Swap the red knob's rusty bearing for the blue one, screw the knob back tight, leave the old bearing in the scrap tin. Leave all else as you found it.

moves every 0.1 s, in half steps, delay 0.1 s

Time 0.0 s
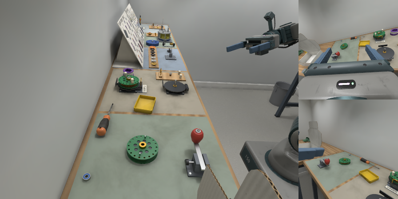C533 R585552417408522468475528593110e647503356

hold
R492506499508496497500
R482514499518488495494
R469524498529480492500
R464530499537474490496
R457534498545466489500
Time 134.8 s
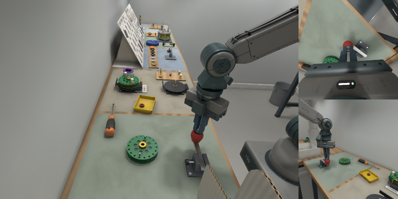C533 R543598356499600500561500421008e623503356

R502500502502618498500
R502500502502616500500
R502500502502616500500
R502500502502618500500
R502500502500618500500
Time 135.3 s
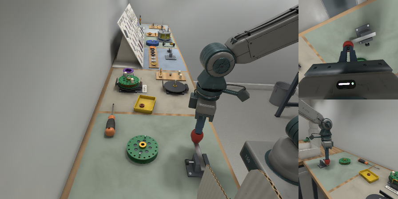C533 R543598356500600500464500407008e623503356

R502500502500618500500
R502500502500616498500
R502500502502616498500
R502500500502616498500
R500500500502618500500
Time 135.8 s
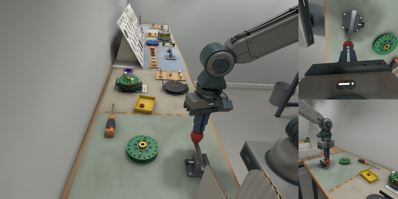C533 R543598356500600500401500483008e623503356

R500500500500610500500
R500500500500572500500
hold
hold
R500500500500500500500
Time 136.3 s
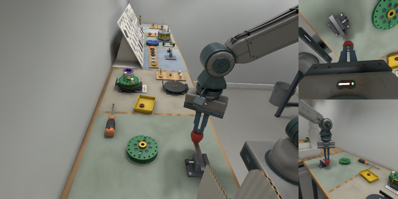C533 R543598356500600500410500544008e623503356

hold
R500500500500500500510
hold
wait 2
R500500502500492500500
R500500502500454500500
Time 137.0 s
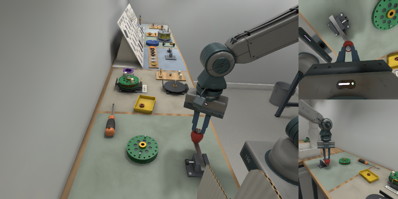C533 R543598356500600500410500544018e623503356

R500498500500412500500
R500498500500388500500
R500498500500382500500
R500498500500380500500
R500496500498380500500
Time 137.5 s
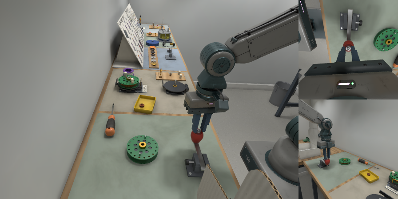C533 R543598357500600500403500475018e623503356

R500496500498382500500
R500498500500382500500
R500498500500382500500
R500498500500380500500
R500498500500380500500
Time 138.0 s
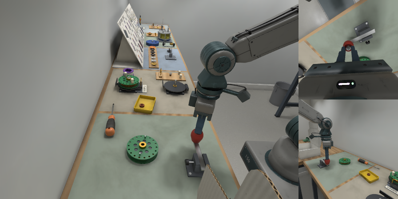C533 R543597356500600500473500404018e623503356

R500498500500382500500
R500498500500382500500
R498496502500388498500
R490482503502424498500
R477470506505462495500
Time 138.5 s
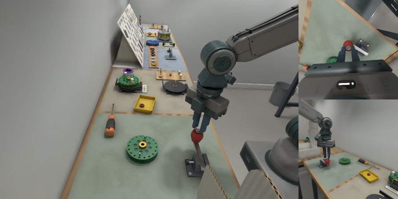C533 R543596357500600500569500427018e623503356

R451470511511478492500
R426480519517476489540e416518508
R410492523520474487500
R407500526523472489500
R407506524525470488500
